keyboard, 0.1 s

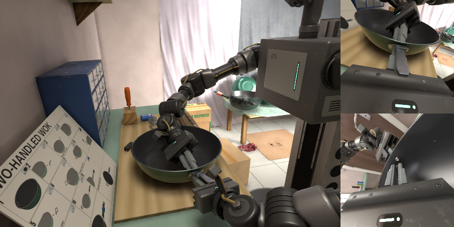R 51 399 538, 35 32 -88, -71 70 -3, 8. L 64 412 504, -35 24 90, 93 0 36, 7. Base. Camera 475, -2 36 93, 100 5 0

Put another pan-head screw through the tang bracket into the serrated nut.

R> s1 i4 e4 l10 x7 L> x6
